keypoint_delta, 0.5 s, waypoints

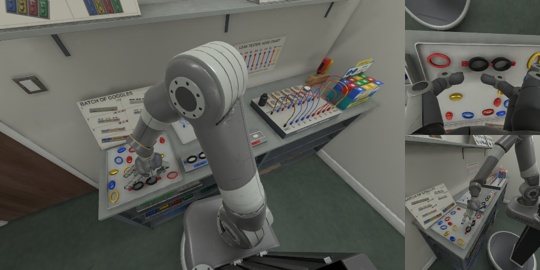R -251 703 305, -11 99 -4, -92 -11 -37, 33, tips 0 -30 158, 30 123 159, 0 27 160, -30 123 159. Base. Camera 1594, 0 78 62, 100 0 0

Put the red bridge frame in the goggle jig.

R447521474501502501493500498t500500500i500502498m500500500r500502498 B500500500
